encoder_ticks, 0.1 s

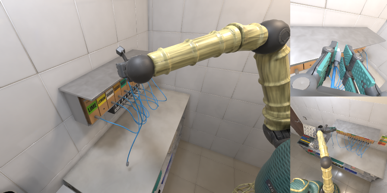R joints 154 5 25 79 -87 -80 -84, 881 -255 671, 48 -81 -34, -85 -52 2, 16. Torso joints 651. Base. Camera 713 314 919, 9 -81 -57, -99 -10 -2
3803,2109,2335,2944,1063,1138,1092,16,651,0,0,2048

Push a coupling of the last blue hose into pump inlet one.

3823,2176,2324,3084,968,1265,1151,0,651,0,0,2048
